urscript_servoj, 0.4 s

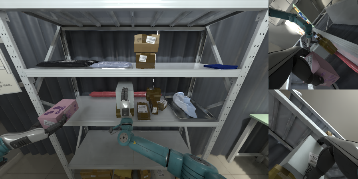R joints 60 -2 -73 66 -79 -67 108, 640 58 160, 100 3 0, 0 -1 100, 96, tips 15 -36 107, 21 121 116, 4 117 120. L joints -17 54 30 122 -55 31 30, 469 364 152, 100 -1 9, 1 100 0, 69, tips 15 -6 125, 21 -89 126, 4 -90 125. Torso joints 381. Base. Head 0 22. Camera 136 0 426, 93 0 -37, 0 -100 0
servoj([1.0520, -0.0433, -1.2766, 1.1490, -1.3719, -1.1694, 1.8868]) # right
rq_move(0) # right
set_thumb([0.015, -0.036, 0.107]) # right
set_index([0.021, 0.121, 0.116]) # right
set_middle([0.004, 0.117, 0.120]) # right
servoj([-0.2998, 0.9369, 0.5314, 2.1212, -0.9587, 0.5415, 0.5256]) # left
rq_move(72) # left
set_thumb([0.015, -0.006, 0.125]) # left
set_index([0.021, -0.089, 0.126]) # left
set_middle([0.004, -0.090, 0.125]) # left
set_torso([0.381])
set_base([0.000, 0.000, 0.0000])
set_head([0.0015, 0.3789])

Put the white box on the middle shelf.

servoj([1.0519, -0.0442, -1.2770, 1.1413, -1.3694, -1.1668, 1.8891]) # right
set_thumb([0.015, -0.028, 0.112]) # right
set_index([0.021, 0.112, 0.119]) # right
set_middle([0.004, 0.115, 0.119]) # right
servoj([-0.2977, 0.9366, 0.5301, 2.1206, -0.9583, 0.5411, 0.5243]) # left
rq_move(112) # left
set_thumb([0.016, -0.035, 0.122]) # left
set_index([0.020, -0.070, 0.125]) # left
set_middle([0.004, -0.080, 0.125]) # left
